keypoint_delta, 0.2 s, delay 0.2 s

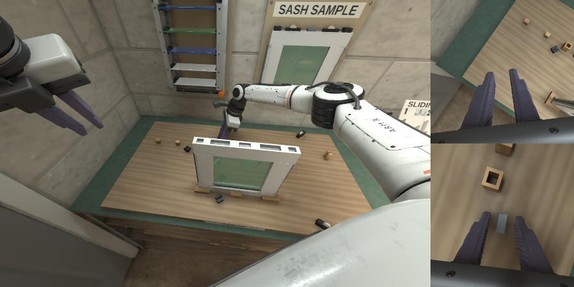R 26 520 527, -30 96 -1, -4 0 100, 38. L -271 205 254, -16 90 40, 83 -11 55, 23. Base. Head -21 46. Camera 568, 0 72 70, 100 0 0

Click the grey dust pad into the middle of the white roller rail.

R500500500499500537502500462 L500500500 B500500500 E501500
